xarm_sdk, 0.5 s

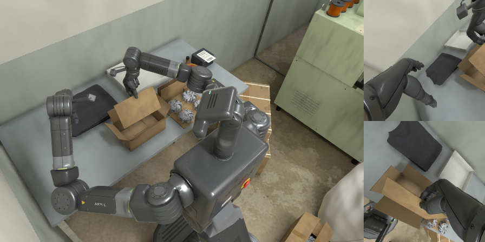R 572 -63 1082, -50 1 -87, 87 -1 -50, 0, tips 15 40 124, 24 53 125, 6 53 125, -10 42 56, -22 41 51. L 573 232 1207, 18 -9 -98, -92 34 -20, 96, tips 15 12 123, 21 -106 124, 4 -106 125, -13 -107 122, -28 -104 102. Base. Camera -232 426 2049, 44 -45 -78, -68 -74 5
right.set_servo_cartesian([572.4, -62.7, 1081.5, -149.9, -0.1, 89.5])
right.set_gripper_position(0)
right.move_thumb(15.0, 39.9, 124.2)
right.move_index(23.5, 53.3, 125.1)
right.move_middle(6.2, 53.3, 125.3)
right.move_ring(-10.1, 42.3, 56.3)
right.move_little(-21.9, 41.4, 51.2)
left.set_servo_cartesian([572.6, 232.0, 1206.6, -168.4, -1.3, -110.4])
left.set_gripper_position(850)
left.move_thumb(15.0, 12.0, 123.1)
left.move_index(21.1, -105.7, 124.2)
left.move_middle(4.0, -106.2, 125.3)
left.move_ring(-12.5, -106.9, 121.5)
left.move_little(-28.1, -104.4, 102.2)
base.move(0.0, 0.0, 0.0)

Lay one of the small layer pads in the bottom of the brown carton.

right.set_servo_cartesian([570.6, -66.5, 1028.5, -150.0, 0.7, 90.4])
right.set_gripper_position(4)
right.move_thumb(17.0, 52.0, 119.2)
right.move_index(22.6, 47.9, 123.0)
right.move_middle(5.7, 47.4, 122.4)
right.move_ring(-10.2, 42.5, 56.0)
right.move_little(-21.5, 41.4, 51.2)
left.set_servo_cartesian([572.5, 231.8, 1206.8, -168.4, -1.3, -110.4])
base.move(0.0, -0.2, 0.0)
